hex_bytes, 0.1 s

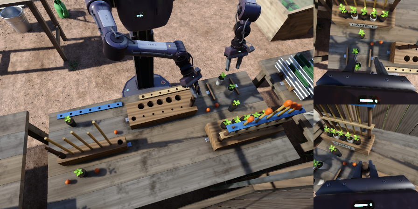R 230 822 509, 46 70 -55, -76 0 -64, 18. L 429 768 648, 9 94 -33, -97 0 -26, 52. Base. Camera 1780, 1 88 47, 100 -1 0

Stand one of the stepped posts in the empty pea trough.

7FC8007FD800800800B0F800800800800800800877800800800
